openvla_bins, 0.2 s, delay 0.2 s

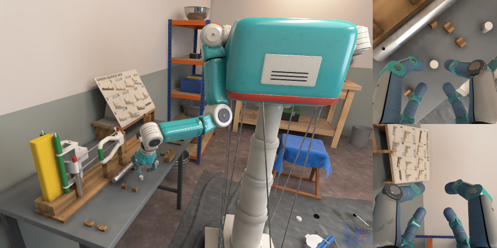R 278 -300 1181, -99 -6 11, 10 -91 39, 42, tips 0 -28 123, 28 0 123, 0 28 123, -28 0 123. L -183 180 898, -28 66 70, 29 -63 72, 39, tips 0 27 123, 26 0 123, 0 -26 123, -26 0 123. Base. Camera 584, 4 -93 -37

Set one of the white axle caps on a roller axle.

128 128 128 128 128 128 85 128 128 128 128 128 128 128 128 128 128 128 128 123 140 141 128 128 128 81 128 128 128 128 128 128 128 128 128 128 128 128 128 128 128
